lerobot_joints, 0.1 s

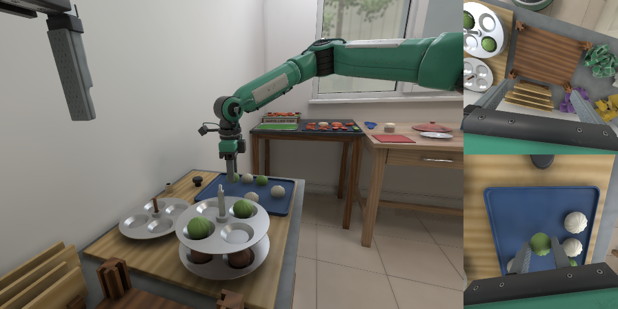R joints 104 45 -122 92 -80 69 38, 631 -306 890, -1 0 -100, 7 -100 0, 36. L joints 113 36 -97 85 -72 99 -131, 639 204 1151, 0 0 -100, 0 100 0, 110. Torso joints 611. Base. Camera 449 302 1164, 27 -91 -31, -96 -27 -5
{"right_j1.pos": 104.2, "right_j2.pos": 45.3, "right_j3.pos": -121.5, "right_j4.pos": 91.9, "right_j5.pos": -79.9, "right_j6.pos": 68.8, "right_j7.pos": 38.0, "right_grip.pos": 33, "left_j1.pos": 113.1, "left_j2.pos": 35.8, "left_j3.pos": -96.6, "left_j4.pos": 84.6, "left_j5.pos": -72.1, "left_j6.pos": 98.7, "left_j7.pos": -130.8, "left_grip.pos": 100, "t1.pos": 610.5, "forward.pos": 0.0, "left.pos": 0.0, "turn_left.pos": 0.0}

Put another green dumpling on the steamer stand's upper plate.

{"right_j1.pos": 106.9, "right_j2.pos": 46.1, "right_j3.pos": -120.9, "right_j4.pos": 97.2, "right_j5.pos": -80.0, "right_j6.pos": 70.6, "right_j7.pos": 42.4, "right_grip.pos": 32, "left_j1.pos": 113.1, "left_j2.pos": 35.9, "left_j3.pos": -96.5, "left_j4.pos": 84.7, "left_j5.pos": -72.1, "left_j6.pos": 98.7, "left_j7.pos": -130.8, "left_grip.pos": 100, "t1.pos": 610.6, "forward.pos": 0.1, "left.pos": 0.1, "turn_left.pos": 0.0}
